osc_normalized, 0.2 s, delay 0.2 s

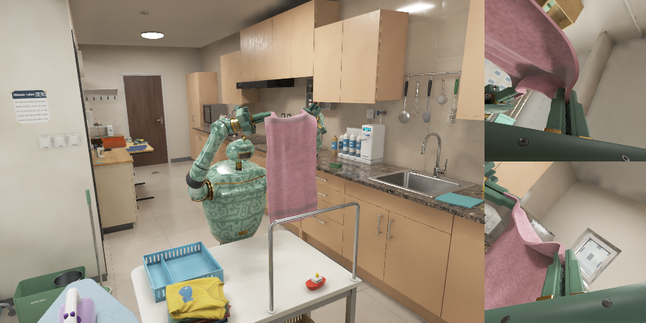R 637 -101 721, 64 73 26, 26 -52 81, 3. L 638 85 724, 61 -74 27, 28 52 81, 3. Base. Camera 1718 -757 824, -87 43 -22, 45 89 -3

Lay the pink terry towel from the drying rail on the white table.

[0.066, -0.004, -0.169, -0.009, 0.122, 0.016, 1.00, 0.066, 0.002, -0.173, 0.015, 0.115, -0.023, 0.98, 0.000, 0.000, 0.000]
